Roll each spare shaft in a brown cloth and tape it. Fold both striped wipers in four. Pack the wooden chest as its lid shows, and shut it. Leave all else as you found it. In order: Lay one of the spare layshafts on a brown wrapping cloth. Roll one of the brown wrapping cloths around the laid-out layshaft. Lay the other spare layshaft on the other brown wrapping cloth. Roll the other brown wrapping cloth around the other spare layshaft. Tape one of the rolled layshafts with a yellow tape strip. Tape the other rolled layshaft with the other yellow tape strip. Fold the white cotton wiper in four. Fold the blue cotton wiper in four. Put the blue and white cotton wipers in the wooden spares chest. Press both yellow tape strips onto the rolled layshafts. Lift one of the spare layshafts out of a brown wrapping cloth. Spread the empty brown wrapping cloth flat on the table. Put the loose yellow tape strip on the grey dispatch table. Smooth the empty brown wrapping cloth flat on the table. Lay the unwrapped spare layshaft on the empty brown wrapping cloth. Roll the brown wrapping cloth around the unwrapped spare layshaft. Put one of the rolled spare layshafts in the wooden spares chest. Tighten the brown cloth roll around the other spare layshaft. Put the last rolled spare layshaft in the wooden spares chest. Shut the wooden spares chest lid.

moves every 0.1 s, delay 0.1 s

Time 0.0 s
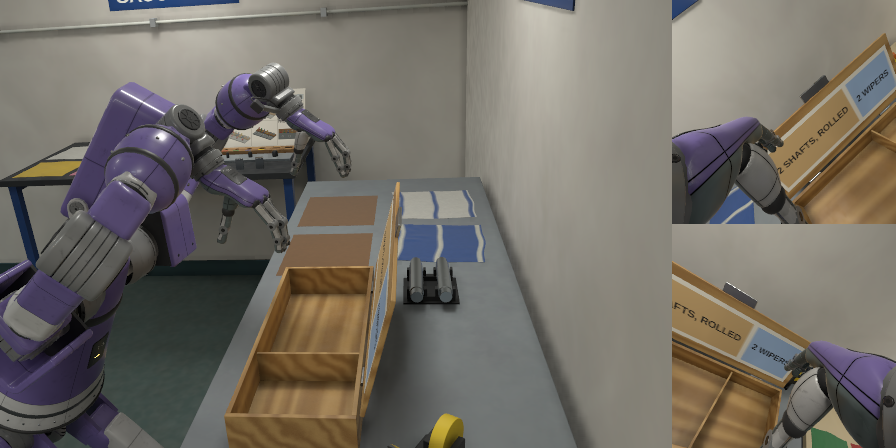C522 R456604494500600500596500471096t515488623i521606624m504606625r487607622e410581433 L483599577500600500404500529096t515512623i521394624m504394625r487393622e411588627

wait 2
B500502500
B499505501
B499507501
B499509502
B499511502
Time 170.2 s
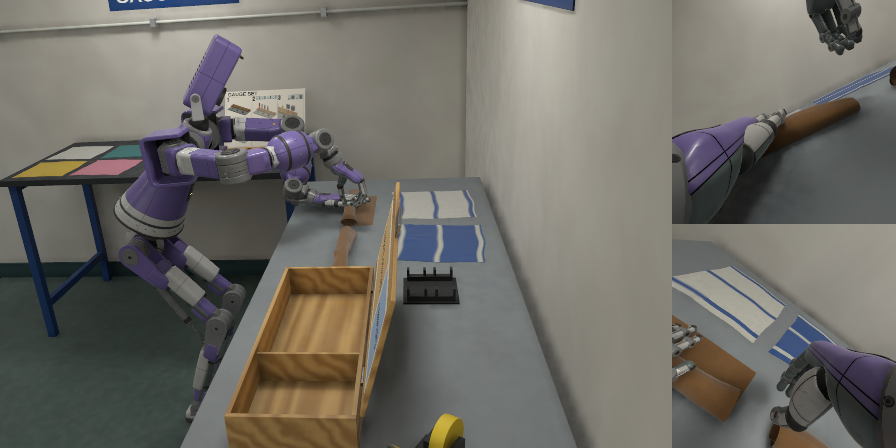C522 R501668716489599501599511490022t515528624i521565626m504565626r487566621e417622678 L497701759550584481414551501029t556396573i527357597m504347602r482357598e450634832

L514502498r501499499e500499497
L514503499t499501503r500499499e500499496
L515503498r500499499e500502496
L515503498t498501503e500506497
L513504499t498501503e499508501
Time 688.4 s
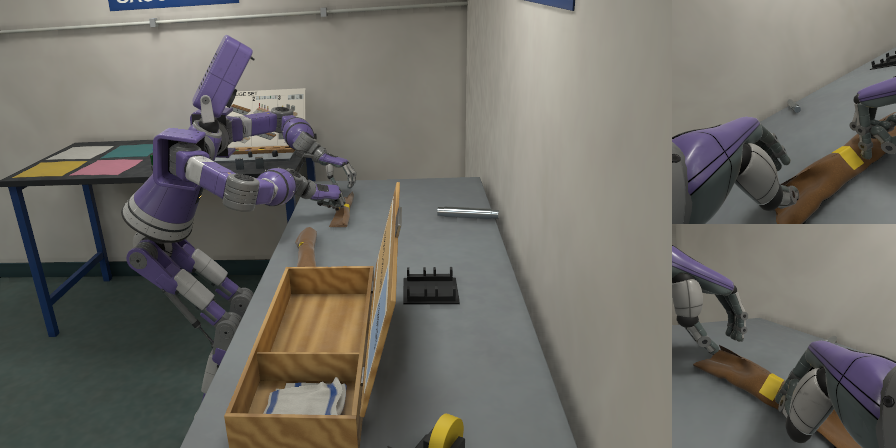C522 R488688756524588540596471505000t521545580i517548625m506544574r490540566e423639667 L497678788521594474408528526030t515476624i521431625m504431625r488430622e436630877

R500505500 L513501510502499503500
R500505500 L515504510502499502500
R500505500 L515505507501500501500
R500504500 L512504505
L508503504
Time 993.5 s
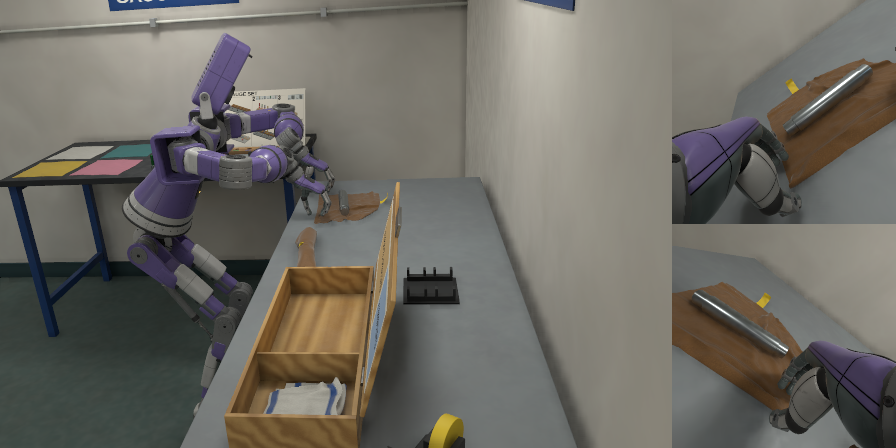C522 R471685745500600500600500496030t515525625i521569625m504569625r488570621e419626675 L473685806500600499400500504046t515484624i521423625m504422625r488422621e437629882

hold
Lt500495500i500505500m500505500r500505500
hold
Lt500495500i500505500m500505500r500505500
Lt500496500i500505500m500505500r500505500
Lt500496500
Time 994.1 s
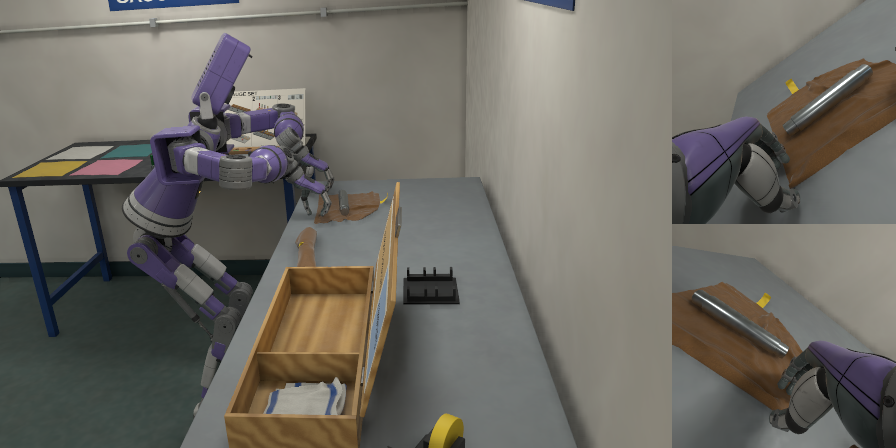C522 R471685745500600500600500496030t515525625i521569625m504569625r488570621e419626675 L473685806500600500400500504035t515479624i521429625m504429625r488428621e437629882

Lt500494499i500504499m500502499
Lt500499500i500501500m500501500
hold
Lt500501501
Li500499500
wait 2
R500502500 L499502500
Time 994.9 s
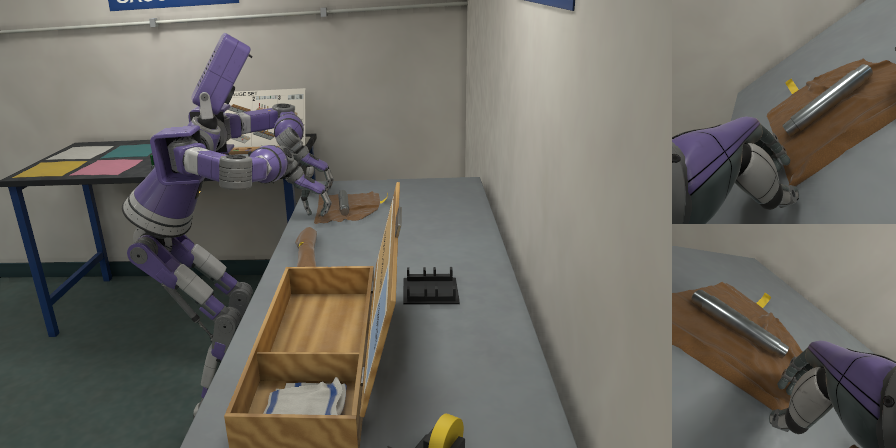C522 R471685745500600500600500496030t515525625i521569625m504569625r488570621e419626675 L473685806500600500400500504030t515476625i521431625m504431625r488430621e437629882

R500504500 L499504499
R499507500 L500507499
R499508500e500501500 L500508499
R499509500e500502500 L499509499
R500509500e501502501 L499509498
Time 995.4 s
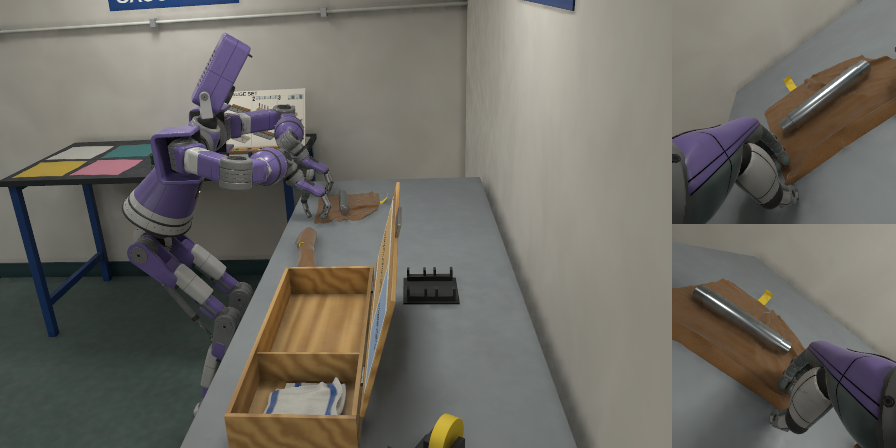C522 R470688745500600500600500496030t515525625i521569625m504569625r488570621e419627676 L472688805500600500400500504030t515476625i521430625m504431625r488430621e438630882

R500508500 L499508499
R500505500 L500505499500500499500
hold
R500505500500500500500m500501500 Lt500500499
hold
hold
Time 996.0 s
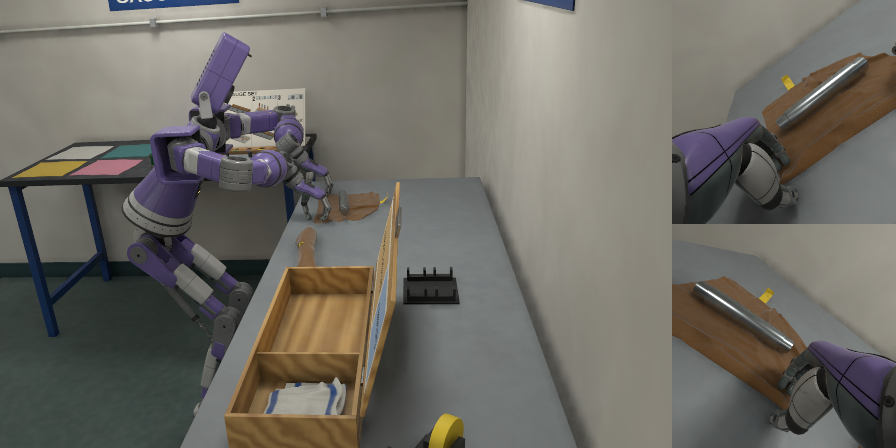C522 R470690745500600500600500496030t514525624i521569625m504569625r488570621e419627676 L472690805501600500400501504030t514476624i521431625m504431625r488430621e438632881

Rt501503500i500499500m500498500r500498500 L501503500t501498500i500502500m500502500r500502500
R501505499t501505500i500496500m500496500r500495500 L502503500t501496500i500504500m500505500r500505500
R502505499m500495500 Li500504500
R503505499t501506500i500496500m500495500r500495500 L503504500t501496500i500505500m500505500r500505500
R503505499t501507499i500496500m500495500r500495500 Lt500496500i500505500m500505500r500505500
R503505499t501508499i500496500m500495500r500495500 L503504500t500495500i500505500m500505500r500505500
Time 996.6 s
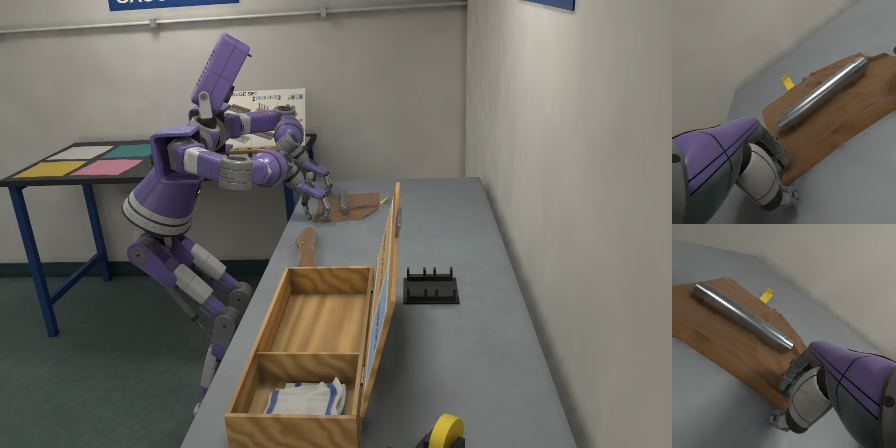C522 R471689745500600500600500496026t514524625i521566625m504564625r488565622e419627676 L472690805501600500400501504025t515476624i521435625m504436625r488435621e438632881

R504505499t501509499i500495500m500495500r500495500 L503504500i500505500m500505500r500505500
Ri500495500m500495500r500495500 L504504500t501493500i500505500m500505500r500505500
R503505499t500507500i500495500m500495500r500495500 Lt501492500i500505500m500505500r500505500
R503505499t500507500i500495500m500495500r500495500 L504504500t501491500i500505500m500505500r500505500
R504505499t500508499i500495500m500495500r500495500 Lt501490499i500505500m500505500r500505500
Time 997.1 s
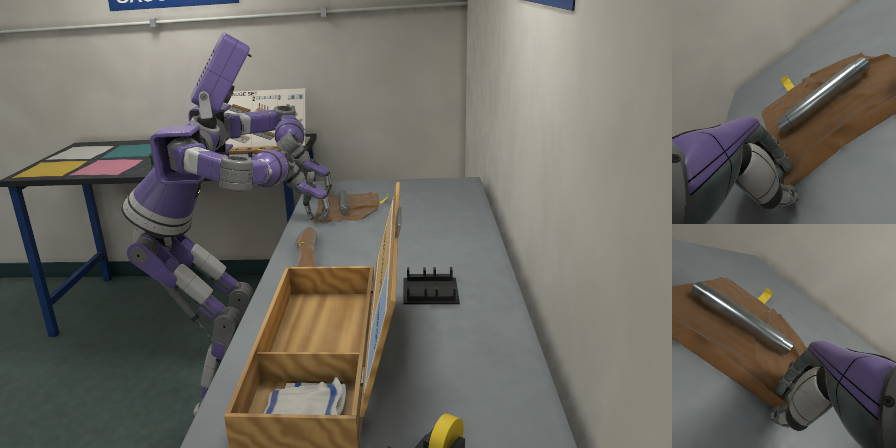C522 R472689745500600500600500496015t515528625i521559625m504557625r488557622e419627676 L473689805500600499400500504017t514475625i521442625m504444625r488443622e438631881

Rt501510499i500495500m500495500r500495500 L504504500t501489499i500506500m500505500r500505500
R504505499t501511499i500495500m500495500r500495500 L504504501t501489499i500506500m500505500r500505500
R503505499i500494500m500495500r500495500 L504504501i500506499m500505500r500505500
Rt501511499i500494499m500496500r500496500 Lt500491499i500505498r500504500
Rt500511499 Lt500491499
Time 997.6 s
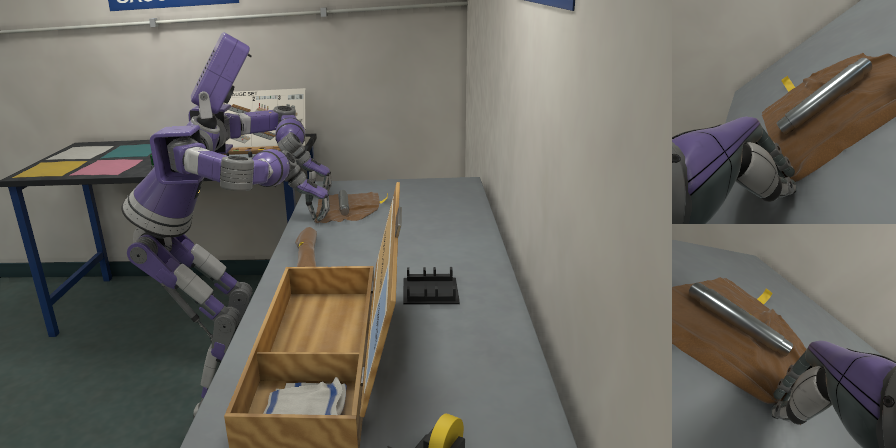C522 R473689745500600500600500496002t515534626i521552626m504549626r488550622e420627676 L474689805501600499400501504000t515466625i521451625m504451626r488451622e438631881

Rt500512499i500497499 Lt500491499
Rt501512498 Lt500491499i500501500
Rt502519494i499492497m500495498 Lt500490499
Rt503533488i498485494m501492496 L502505500i500499500
Rt505541481i497480490m501489493 Lt501484495i499505498m501504498
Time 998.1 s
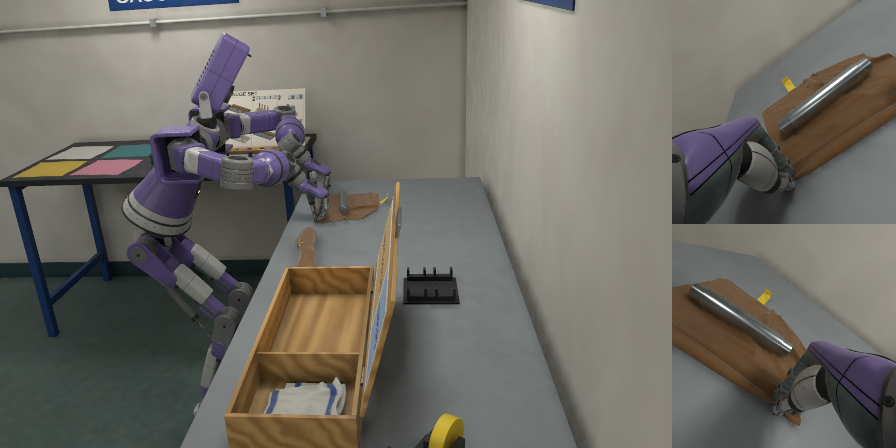C522 R473689745500600500600500496000t514536627i522549625m504548626r488547622e420627676 L474689805501600499400501504000t515462626i521451625m504452626r488453622e438631881

Rm501490494 Lt503470489i498513494m501508496
Lt504461482i498517491m501511494
Rt505540482
hold
hold
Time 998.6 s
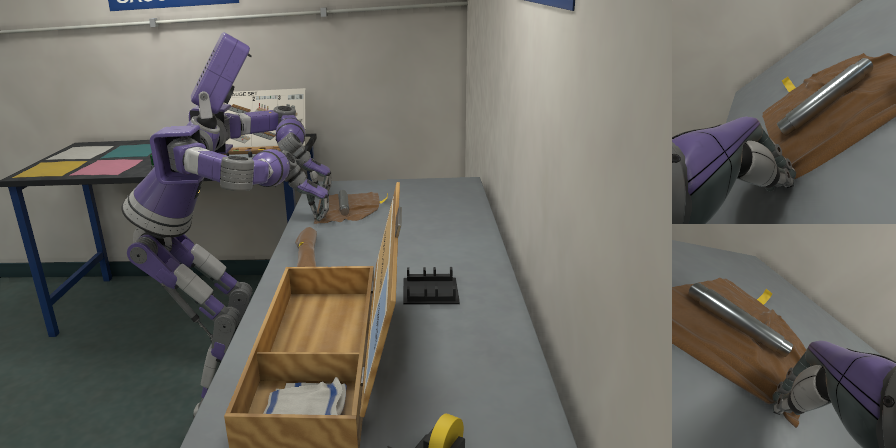C522 R473689745500600500600500496000t514538626i521548625m504547626r488547622e420627676 L475689805501600500400501504000t515459626i522453624m506452626r488453622e438632881

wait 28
R501504498 L500503500
R501502498 L500501501
R502499499 L500499500
R502496499 L501496500500499501500
R502492499500499500500 L501492500
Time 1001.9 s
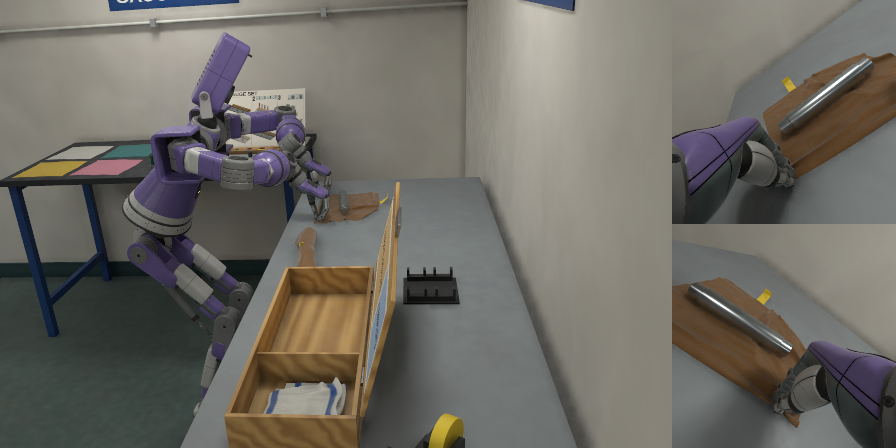C522 R473689745500600500600500496000t514539626i521549625m504548626r488547622e420627676 L475689805501600500400501504000t515459626i521453624m507452626r488453622e438631881

R502489499 L502490500
R502488500500499500500 L502490500501499500500m498510494
R503488500 L503490500
R504488500500499502500i497480490 L503490500500499502500
R507487499 L505490500500500503500
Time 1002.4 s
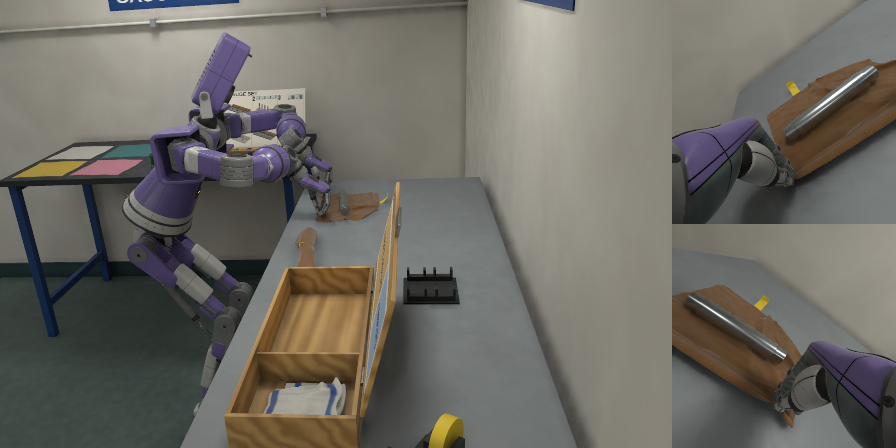C522 R475683745500600500600500497000t514541626i522550625m504549627r488547622e420624676 L476684805500600500400500502000t513456625i521453625m502452626r488453622e439629880

R510486499500500503500 L508488500500500503500
R511487499500500504500 L510489500501500503500e502489498
R512487499500500504500 L511489500501500503500
R513489499500500503500 L511490499500500503500
R513491499500500503500 L511492499500500504500
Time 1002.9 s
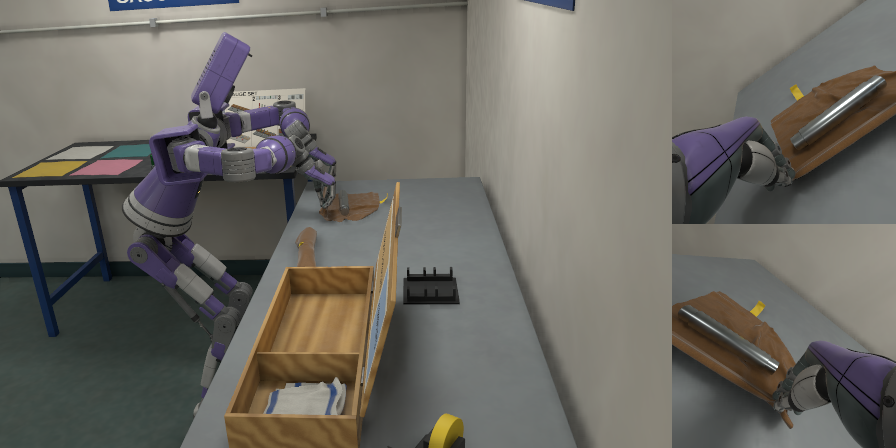C522 R479677745494600500600506498000t514541626i522550625m504549627r488547622e421620678 L480679805495600500400495502000t512456625i521453625m502452626r488453622e440625879

R514491499500500504500 L512493500500500505500
R515492499500500505500 L513493500501500505500
R516493499500500505500 L514493500501500504500
R516495499500500505500 L514495499500500504500
R516497498500500505500 L514497499500500505500
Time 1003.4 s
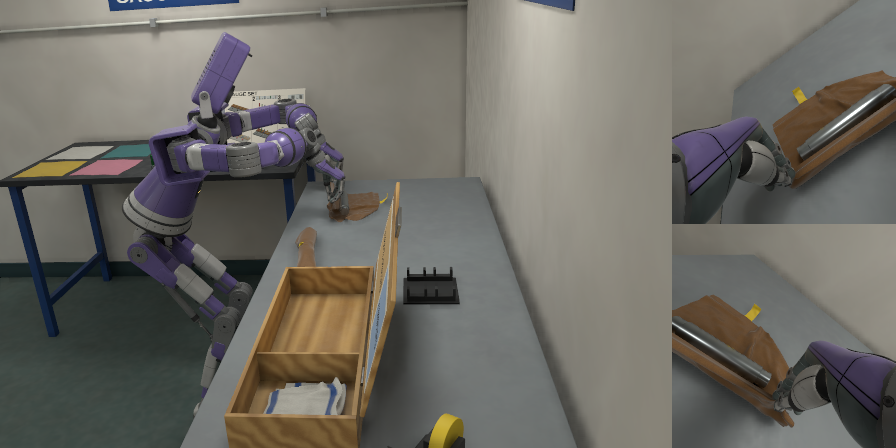C522 R486673745487599500599513498000t514541626i522550626m504549627r488547622e425618682 L486675805487599501401487502000t512456625i521453625m502452626r488453622e441623877

R516500499501500505500 L515499499500500506500
R517502499501500505500 L516501499501500506500
R517504499500500506500 L515503499501500506500
R517505499500500506500 L514504500500500506500
R515506499500500506500 L513505500500500506500
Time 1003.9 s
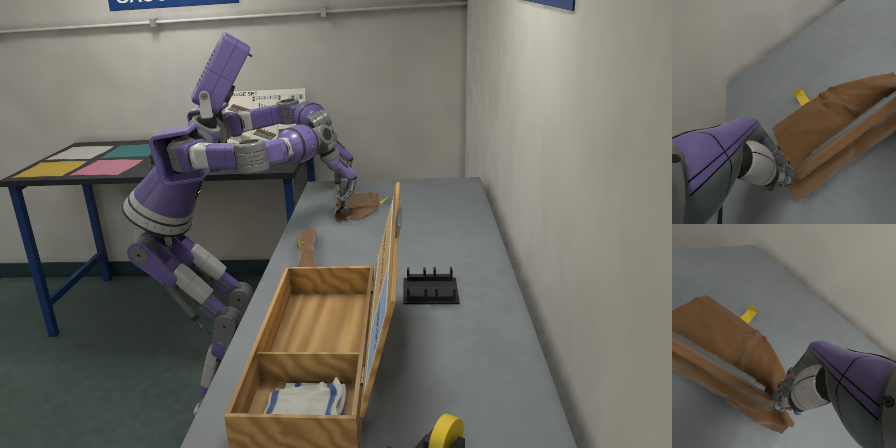C522 R494673744477597501597523498000t514541626i522550626m504549627r488547622e430618688 L493674804477597501403477502000t512456625i521453625m502452626r488453622e445623872

R513507498500500506500 L512505500500500506500
R511508498500500506500 L510506499501500505500e505499490
R508509499500500505500 L509507499501500505500
R507510499500500504500 L508509500501500505500
R506511499500500504500 L507509500500500504500
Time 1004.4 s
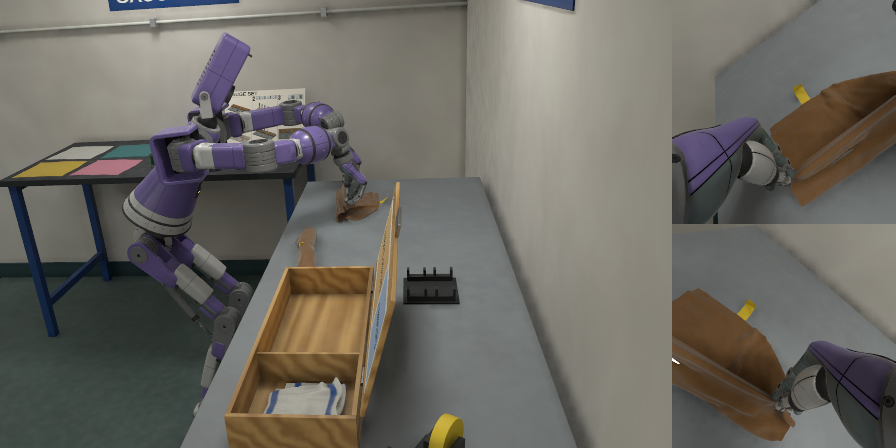C522 R500677744465594501594535498000t513541626i522549625m504550627r488547622e436621697 L499678804466594501406466502000t512456625i521453625m502452626r488453622e448624866

R505511499501500504500 L505510500500500504500
R503511499501500504500 L504510500500500504500
R502510499500500503500 L503509500500500503500
R501510500499500503500 L503509500500500502500
R500509500500500502500 L502508500501500502500
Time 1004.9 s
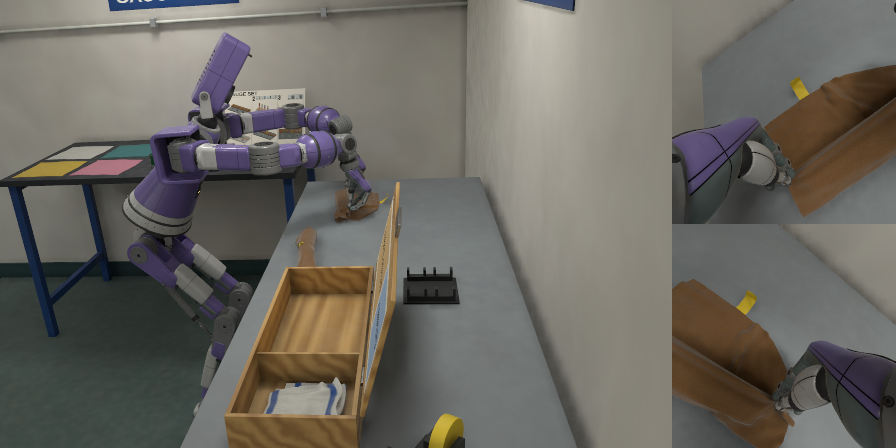C522 R502682744459591501591541498000t513541626i522549625m504550627r488547622e438624700 L501682804460591501409460502000t512456625i521453625m502452626r488453622e449626863

R500509499 L502508500501500502500
R500508499500500501500 L501507500
R500507499 L501507500500500501500
R499505500500500501500 L501505501
R499504500500500501500e502498502 L500503500
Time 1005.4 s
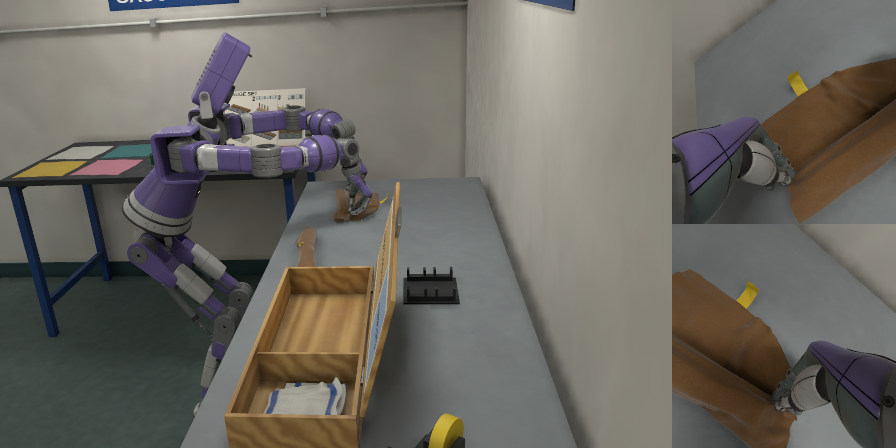C522 R502686744457590501590543498000t513542626i522549625m504550627r488547622e439626701 L501686804457590501410457502000t512456625i521453625m502452626r488453622e450628862

L500502500
hold
R500500499 L500500501
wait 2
R500501500
R500502500500500499500 L500502501
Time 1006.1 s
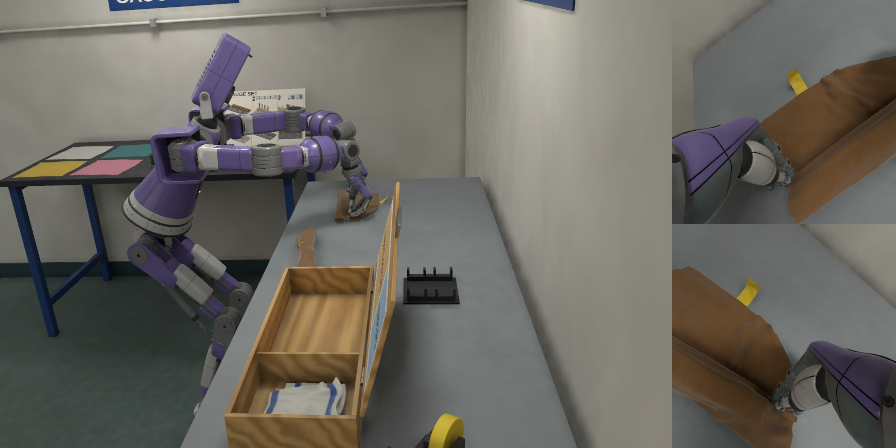C522 R502687744456590501590544498000t513542626i522550625m504550627r488547622e439625702 L501687804457590501410457502000t512455625i521453625m502452626r488453622e450628861

R499503500 L499503501500500499500
R499503499500500499500 L499504501
R499503499500500498500 L498503500500500498500
R499503499 L498503501500500498500
R498502499499500498500 L498502501500500498500
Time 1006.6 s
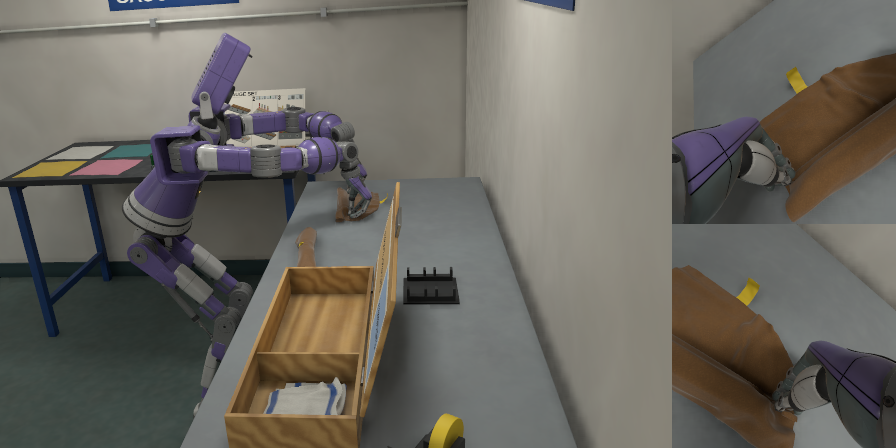C522 R502689744459591501591541498000t513542626i522549625m504550627r488547622e438626700 L501688804459591501409459502000t512455625i521453625m502451626r488453622e450629863

R497501499499500498500 L497502501500500498500
R496500500500500498500 L496501501500500498500
R495500500500500498500 L495500501500500498500e498496505
R494500500 L496500501
R494500499500500499500 L496500501500500499500
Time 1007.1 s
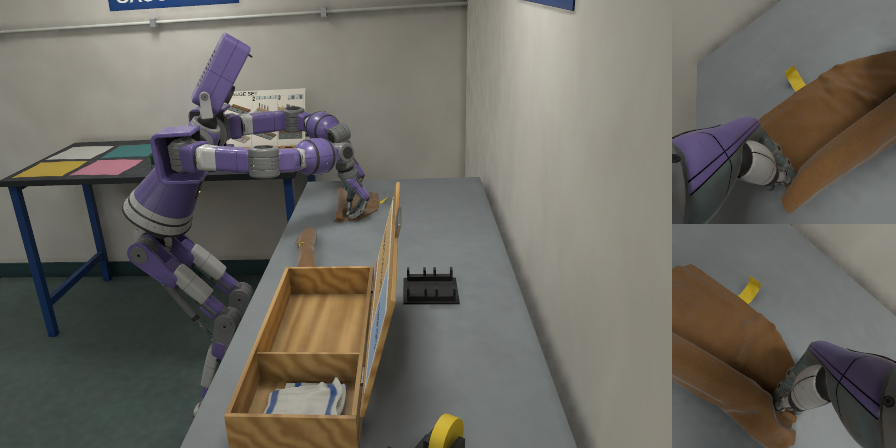C522 R500689744462592501592538498000t513541626i522550625m504550627r488547622e437625697 L499689805462592501408462502000t512455625i521453625m502452626r488453622e449628865

R496501499 L496501501
R497500500 L497500501
hold
hold
hold
